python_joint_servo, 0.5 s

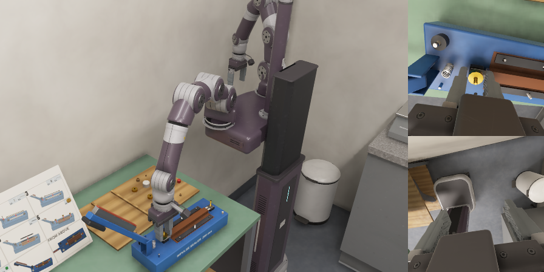R joints 20 3 20 129 0 28 -21, 303 -278 253, 0 0 -100, 0 -100 0, 94. L joints 105 54 14 80 -1 32 -108, -63 633 91, 0 -1 -100, -6 -100 1, 31. Torso joints 785. Base. Camera -810 1409 1127, 52 -68 -51, -77 -63 5
right.servo_j([0.358, 0.053, 0.354, 2.250, 0.001, 0.486, -0.359])
right.gripper.move(0.094)
left.servo_j([1.838, 0.946, 0.250, 1.393, -0.011, 0.556, -1.889])
left.gripper.move(0.031)
torso.move(0.785)
base.move(0.000, 0.000, 0.000)

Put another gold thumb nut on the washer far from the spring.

right.servo_j([0.357, 0.054, 0.354, 2.249, 0.001, 0.486, -0.358])
left.servo_j([1.789, 0.793, 0.284, 1.536, -0.010, 0.531, -1.724])
left.gripper.move(0.034)
